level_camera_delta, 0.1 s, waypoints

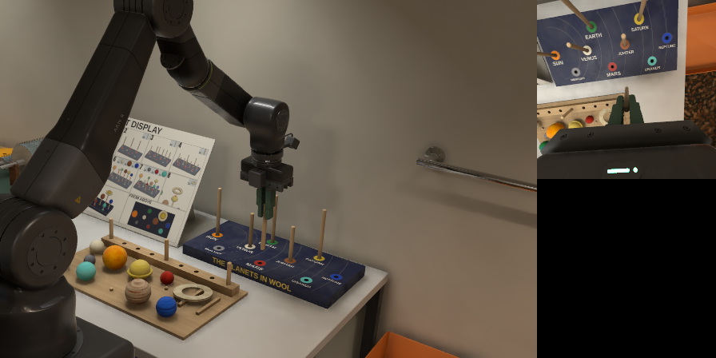R 33 538 1288, 5 100 7, 81 0 -58, 9. Base. Camera 731, 2 34 94, 100 -7 0

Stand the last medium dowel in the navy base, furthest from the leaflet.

R600520510500505499491 B500500500
